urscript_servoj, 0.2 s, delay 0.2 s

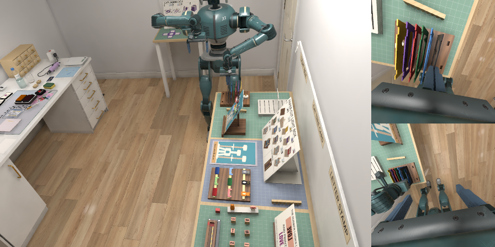R joints 117 30 -94 102 -65 95 -108, 407 -88 407, 0 0 -100, 0 -100 0, 110. L joints 96 30 -118 111 82 -65 82, 401 103 140, 5 0 -100, 0 -100 0, 2. Torso joints 482. Base. Camera 2141 245 1283, -73 -22 -65, -17 98 -13
servoj([2.0441, 0.5234, -1.6391, 1.7794, -1.1355, 1.6518, -1.8808]) # right
rq_move(0) # right
servoj([1.6724, 0.5188, -2.0541, 1.9377, 1.4359, -1.1304, 1.4360]) # left
rq_move(251) # left
set_torso([0.482])
set_base([0.000, 0.000, 0.0000])

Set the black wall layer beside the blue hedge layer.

servoj([1.6290, 0.5042, -2.0447, 1.8475, 1.5000, -1.1239, 1.3435]) # left
rq_move(249) # left
